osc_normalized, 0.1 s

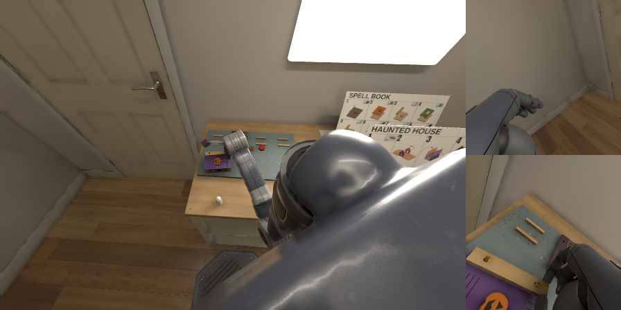R 455 -341 46, 7 4 -100, 76 -65 3, 7, tips 17 31 106, 18 62 108, 6 44 63, -10 43 56, -22 42 51. L 310 393 299, 35 -11 -93, -84 -48 -25, 96, tips 15 12 123, 21 -106 124, 4 -106 125, -13 -107 122, -28 -104 102. Base. Head -41 52. Camera 89 -49 628, 46 -41 -79, -66 -75 0

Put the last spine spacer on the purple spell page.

[-0.001, -0.001, -0.007, 0.000, 0.000, 0.000, 1.00, 0.000, 0.000, 0.000, 0.003, -0.007, -0.005, 0.000, 0.000, 0.000, 0.000, 0.000, 0.000, 0.000, 0.000, 0.000, 0.000, 0.000, 0.000, 0.000, 0.000, 0.000, -1.00, 0.000, 0.000, 0.000, 0.000, 0.000, 0.000, 0.000, 0.000, 0.000, 0.000, 0.000, 0.000, 0.000, 0.000, 0.000, 0.000, 0.000, 0.000, 0.000, 0.000]
